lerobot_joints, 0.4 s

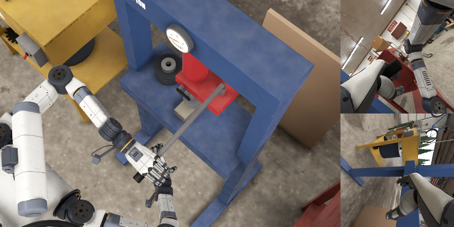R joints 70 62 -120 102 82 13 -67, 438 -165 811, 68 5 -73, 4 99 11, 88, tips 15 -5 124, 21 98 126, 4 98 126, -13 99 122, -27 96 107. L joints 88 9 -86 107 62 -22 17, 314 -256 1117, 14 -61 -78, 12 79 -60, 26, tips 15 -26 124, 21 -67 126, 4 -67 125, -12 -68 122, -28 -70 109. Torso joints 597. Camera 111 -541 2535, 26 27 -93, 69 -73 -2
{"right_j1.pos": 69.7, "right_j2.pos": 62.1, "right_j3.pos": -120.5, "right_j4.pos": 102.0, "right_j5.pos": 82.2, "right_j6.pos": 12.8, "right_j7.pos": -67.2, "right_grip.pos": 92, "right_thumb_x.pos": 14.8, "right_thumb_y.pos": -5.0, "right_thumb_z.pos": 124.3, "right_index_x.pos": 21.4, "right_index_y.pos": 98.0, "right_index_z.pos": 125.9, "right_middle_x.pos": 4.1, "right_middle_y.pos": 98.4, "right_middle_z.pos": 125.6, "right_ring_x.pos": -12.6, "right_ring_y.pos": 99.4, "right_ring_z.pos": 122.0, "right_little_x.pos": -27.3, "right_little_y.pos": 95.9, "right_little_z.pos": 106.6, "left_j1.pos": 87.8, "left_j2.pos": 8.5, "left_j3.pos": -85.6, "left_j4.pos": 106.5, "left_j5.pos": 61.9, "left_j6.pos": -22.0, "left_j7.pos": 17.0, "left_grip.pos": 27, "left_thumb_x.pos": 15.0, "left_thumb_y.pos": -26.4, "left_thumb_z.pos": 124.5, "left_index_x.pos": 20.9, "left_index_y.pos": -67.3, "left_index_z.pos": 125.5, "left_middle_x.pos": 4.2, "left_middle_y.pos": -67.0, "left_middle_z.pos": 124.9, "left_ring_x.pos": -12.4, "left_ring_y.pos": -67.8, "left_ring_z.pos": 121.6, "left_little_x.pos": -27.7, "left_little_y.pos": -70.0, "left_little_z.pos": 108.7, "t1.pos": 596.8}

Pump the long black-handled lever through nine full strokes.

{"right_j1.pos": 69.8, "right_j2.pos": 62.0, "right_j3.pos": -120.6, "right_j4.pos": 101.9, "right_j5.pos": 82.0, "right_j6.pos": 12.9, "right_j7.pos": -66.8, "right_grip.pos": 92, "right_thumb_x.pos": 14.8, "right_thumb_y.pos": -5.1, "right_thumb_z.pos": 124.3, "right_index_x.pos": 21.5, "right_index_y.pos": 98.0, "right_index_z.pos": 125.9, "right_middle_x.pos": 4.2, "right_middle_y.pos": 99.1, "right_middle_z.pos": 125.7, "right_ring_x.pos": -12.6, "right_ring_y.pos": 99.4, "right_ring_z.pos": 122.0, "right_little_x.pos": -28.0, "right_little_y.pos": 99.0, "right_little_z.pos": 104.9, "left_j1.pos": 98.3, "left_j2.pos": 7.1, "left_j3.pos": -76.9, "left_j4.pos": 100.9, "left_j5.pos": 92.0, "left_j6.pos": -27.9, "left_j7.pos": 13.5, "left_grip.pos": 27, "left_thumb_x.pos": 15.3, "left_thumb_y.pos": -26.2, "left_thumb_z.pos": 124.1, "left_index_x.pos": 20.9, "left_index_y.pos": -67.0, "left_index_z.pos": 125.0, "left_middle_x.pos": 4.2, "left_middle_y.pos": -67.1, "left_middle_z.pos": 125.0, "left_ring_x.pos": -12.4, "left_ring_y.pos": -67.8, "left_ring_z.pos": 121.6, "left_little_x.pos": -27.6, "left_little_y.pos": -70.2, "left_little_z.pos": 108.7, "t1.pos": 596.4}
